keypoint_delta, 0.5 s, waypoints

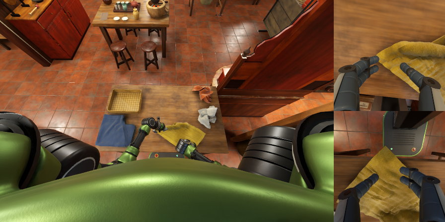R 166 960 92, -1 100 0, -99 -1 -12, 46, tips 0 -32 146, 12 31 147, -12 31 146. L -59 961 243, -1 100 0, 100 1 4, 46, tips 0 32 146, 12 -31 147, -12 -31 147. Base. Head 0 66. Camera 1813, 0 91 41, 100 0 0

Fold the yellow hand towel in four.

R504533498502500500493499498t500500500i500500500m500500500 L501532502494501499503500500t500500500i500500500m500500500 B500500500 E501500
